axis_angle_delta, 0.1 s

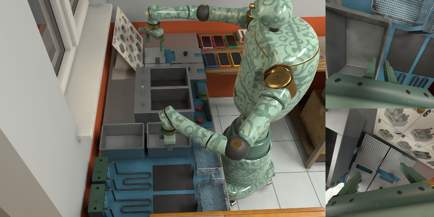R 587 -340 192, 0 0 -100, 70 -71 0, 110. L 492 322 115, -1 0 -100, -6 100 0, 22. Base. Camera 490 1076 1226, 3 -66 -75, -100 -3 -1

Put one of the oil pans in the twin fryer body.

right position: 0.0 0.0 0.0
left position: 0.0 0.0 -0.6; rotation: -0.36 -0.92 0.18 0.1
